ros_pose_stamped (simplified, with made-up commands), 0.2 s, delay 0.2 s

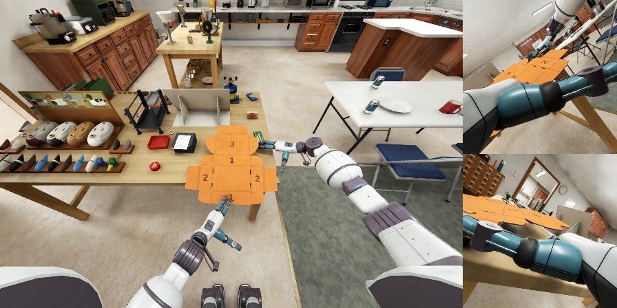R 734 -252 782, 18 38 -91, 38 83 42, 119, tips 154 11 55, 35 164 134, 6 172 141. L 362 61 736, 38 -8 -92, -83 41 -38, 119, tips 154 -11 55, 34 -164 134, 7 -171 142. Base. Head 0 50. Camera 119 0 1534, 64 0 -77, 0 -100 0
right_pose: {position: {x: 0.7339, y: -0.2517, z: 0.7817}, orientation: {x: 0.211, y: 0.954, z: 0.207, w: 0.047}}
right_gripper: {position: 0.1190}
right_thumb: {thumb_x: 0.1540, thumb_y: 0.0107, thumb_z: 0.0551}
right_index: {index_x: 0.0346, index_y: 0.1639, index_z: 0.1337}
right_middle: {middle_x: 0.0060, middle_y: 0.1719, middle_z: 0.1412}
left_pose: {position: {x: 0.3616, y: 0.0610, z: 0.7360}, orientation: {x: -0.525, y: 0.827, z: -0.141, w: 0.142}}
left_gripper: {position: 0.1190}
left_thumb: {thumb_x: 0.1542, thumb_y: -0.0108, thumb_z: 0.0555}
left_index: {index_x: 0.0344, index_y: -0.1636, index_z: 0.1339}
left_middle: {middle_x: 0.0066, middle_y: -0.1707, middle_z: 0.1417}
base: {forward: 0.0000, left: 0.0000, turn_left: 0.000}
head: {pan: -0.001, tilt: 0.872}

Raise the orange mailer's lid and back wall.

right_pose: {position: {x: 0.7295, y: -0.2089, z: 0.7820}, orientation: {x: 0.213, y: 0.954, z: 0.207, w: 0.048}}
right_thumb: {thumb_x: 0.1542, thumb_y: 0.0103, thumb_z: 0.0553}
right_index: {index_x: 0.0345, index_y: 0.1635, index_z: 0.1341}
right_middle: {middle_x: 0.0068, middle_y: 0.1719, middle_z: 0.1410}
left_pose: {position: {x: 0.3621, y: 0.0612, z: 0.7404}, orientation: {x: -0.526, y: 0.827, z: -0.140, w: 0.141}}
left_thumb: {thumb_x: 0.1540, thumb_y: -0.0104, thumb_z: 0.0558}
left_index: {index_x: 0.0343, index_y: -0.1627, index_z: 0.1344}
left_middle: {middle_x: 0.0043, middle_y: -0.1740, middle_z: 0.1395}
base: {forward: 0.0000, left: 0.0001, turn_left: 0.000}
